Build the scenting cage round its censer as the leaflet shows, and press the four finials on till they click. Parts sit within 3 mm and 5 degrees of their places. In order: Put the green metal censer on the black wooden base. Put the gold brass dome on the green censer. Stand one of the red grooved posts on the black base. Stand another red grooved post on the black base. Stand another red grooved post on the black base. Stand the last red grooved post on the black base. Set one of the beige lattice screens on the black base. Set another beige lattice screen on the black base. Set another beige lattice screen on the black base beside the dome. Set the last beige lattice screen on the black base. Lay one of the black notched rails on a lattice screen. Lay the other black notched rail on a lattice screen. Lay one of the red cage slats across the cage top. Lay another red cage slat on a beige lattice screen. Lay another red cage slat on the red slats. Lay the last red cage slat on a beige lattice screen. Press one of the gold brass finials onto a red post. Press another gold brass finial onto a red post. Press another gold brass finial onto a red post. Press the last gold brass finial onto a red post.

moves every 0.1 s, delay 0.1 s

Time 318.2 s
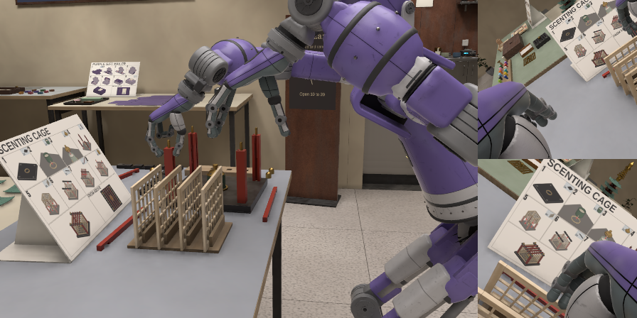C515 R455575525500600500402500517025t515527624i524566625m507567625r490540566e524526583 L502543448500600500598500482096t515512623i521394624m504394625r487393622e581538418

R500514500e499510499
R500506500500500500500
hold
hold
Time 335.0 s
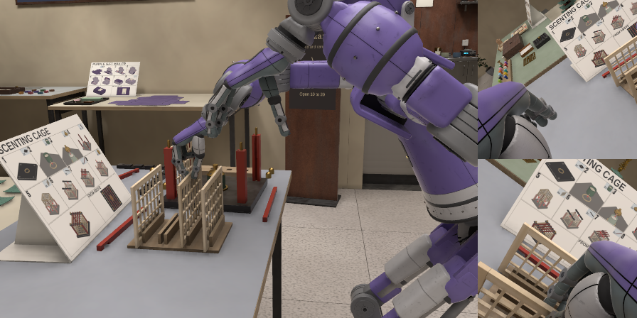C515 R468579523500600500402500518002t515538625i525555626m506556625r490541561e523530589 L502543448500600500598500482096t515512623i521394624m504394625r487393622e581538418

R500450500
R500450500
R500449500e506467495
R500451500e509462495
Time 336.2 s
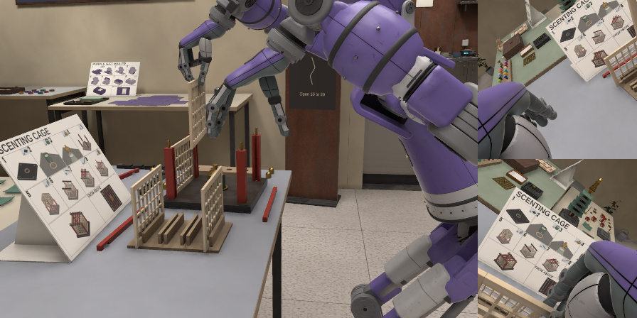C515 R477527541499600500402499519002t515538625i525554626m506556625r490541561e533498603 L502544448500600500598500482096t515512623i521394624m504394625r487393622e581538418

R524498550500501499500t502508498r500501500e513500551
R525499550500501499500
R524500549
R524501550500501499500
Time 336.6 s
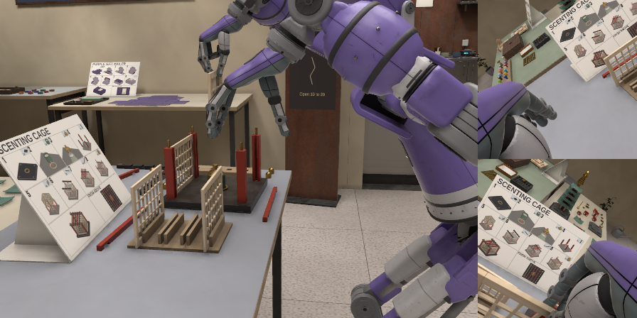C515 R486526558499600500402499520002t515538626i525554626m506556625r490541561e540499624 L502543448500600500598500482096t515512623i521394624m504394625r487393622e581538418

R524501551500502499500
R524501550e527507542
R524502549501501499500e531508542
R523504546501501499500
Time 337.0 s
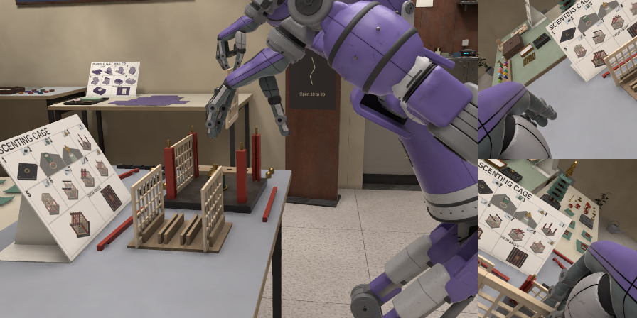C515 R498527581499600500402499522002t515538626i525554626m506556625r490542561e551502642 L502543448500600500598500482096t515512623i521394624m504394625r487393622e581538418

R519512537502501499500
R513520526503501498500
R507525512503500498500
R502522503503500499500
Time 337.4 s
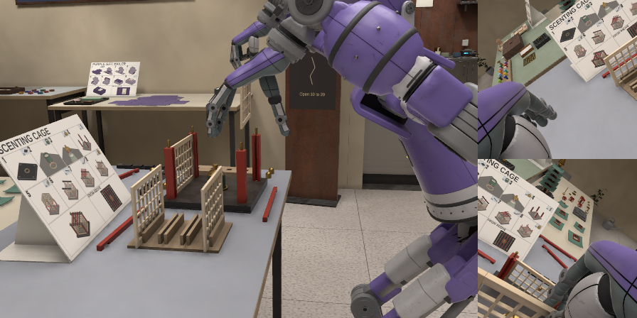C515 R504533592501600502403500523002t515538626i525554626m506556625r490542561e559508651 L502543448500600500598500482096t515512623i521394624m504394625r487393622e581538418

R500514499502500499500
hold
hold
hold
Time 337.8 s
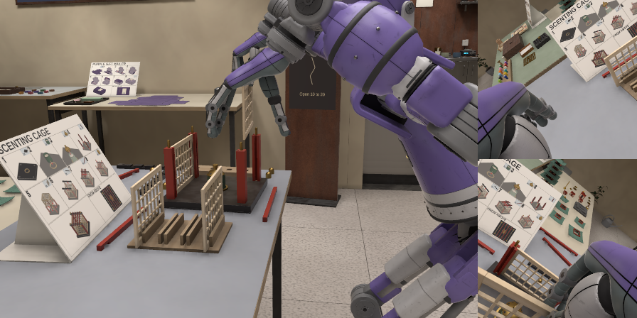C515 R505537592502600504403501523002t515538626i525554626m506556625r490542561e558509651 L502543448500600500598500482096t515512623i521394624m504394625r487393622e581538418

R500500500500502500500
R500501499500503500500
R500501499500504500500
R500501500501505501500
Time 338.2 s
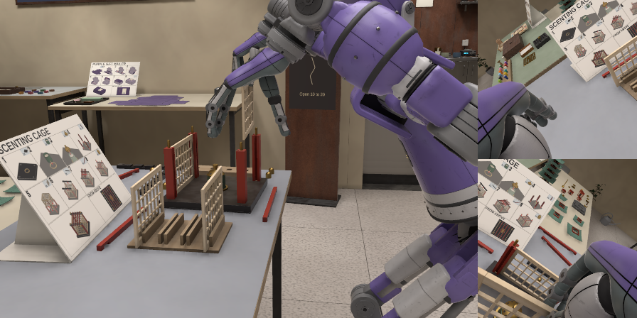C515 R505537592502600504403501526002t515538626i525554626m506556625r490542561e557509650 L502543448500600500598500482096t515512623i521394624m504394625r487393622e581538418

R500501500501505501500
R501502500500504500500
R501506500
R500510500
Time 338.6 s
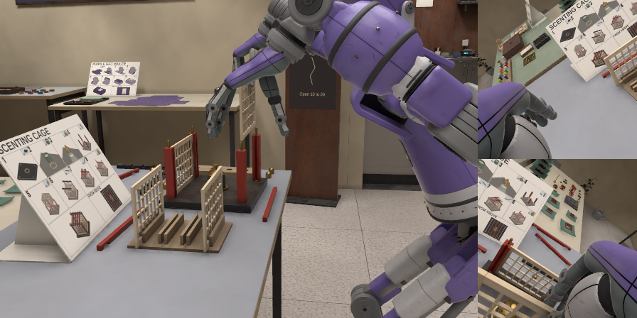C515 R505538592502600504405500532002t515538626i525554626m506556625r490542561e556508650 L502543448500600500598500482096t515512623i521394624m504394625r487393622e581538418

R500512500
R500511501e503502504
Re502500502
R500502501
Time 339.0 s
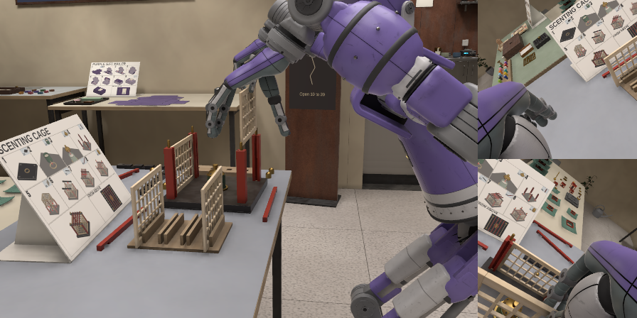C515 R505542592502600504405500532002t515538626i525554626m506556625r490542561e557510651 L502543448500600500598500482096t515512623i521394624m504394625r487393622e581538418

hold
hold
R500501500
R500502501500500499500
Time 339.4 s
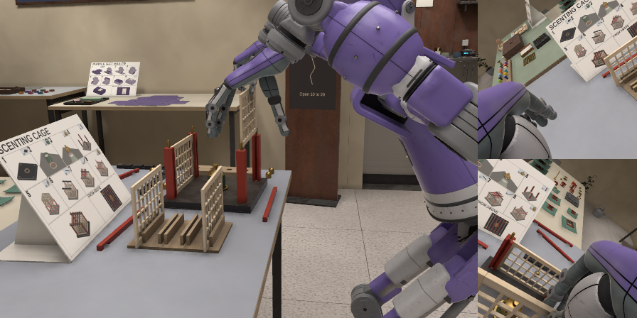C515 R505543592502600504405500532002t515538626i525554626m506556625r490542561e557510651 L502544448500600500598500482096t515512623i521394624m504394625r487393622e581538418

R499505501t501509497
R499506500
R500505498
R500502496
